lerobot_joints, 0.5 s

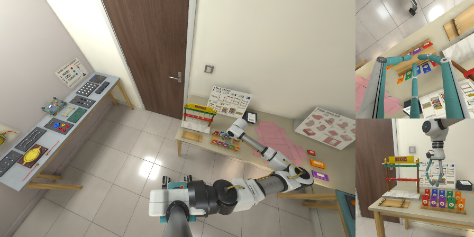R joints 65 84 -79 121 79 -78 30, 434 -447 183, 3 1 -100, 99 16 3, 20, tips 0 -16 199, 14 8 199, -14 8 199. Torso joints 465. Base. Camera 45 -14 1196, 53 -1 -85, -3 -100 -1
{"j1.pos": 65.0, "j2.pos": 83.8, "j3.pos": -79.4, "j4.pos": 121.5, "j5.pos": 78.9, "j6.pos": -77.6, "j7.pos": 29.5, "grip.pos": 11, "thumb_x.pos": 0.0, "thumb_y.pos": -16.3, "thumb_z.pos": 199.4, "index_x.pos": 14.3, "index_y.pos": 8.1, "index_z.pos": 199.4, "middle_x.pos": -14.2, "middle_y.pos": 8.1, "middle_z.pos": 199.3, "t1.pos": 464.8, "forward.pos": 0.0, "left.pos": 0.0, "turn_left.pos": 0.0}

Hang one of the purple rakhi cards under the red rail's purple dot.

{"j1.pos": 66.2, "j2.pos": 81.6, "j3.pos": -86.7, "j4.pos": 118.2, "j5.pos": 75.1, "j6.pos": -72.6, "j7.pos": 53.8, "grip.pos": 12, "thumb_x.pos": 0.0, "thumb_y.pos": -16.6, "thumb_z.pos": 199.4, "index_x.pos": 14.8, "index_y.pos": 8.1, "index_z.pos": 199.2, "middle_x.pos": -14.8, "middle_y.pos": 8.0, "middle_z.pos": 199.1, "t1.pos": 465.3, "forward.pos": 0.0, "left.pos": 0.0, "turn_left.pos": 0.0}
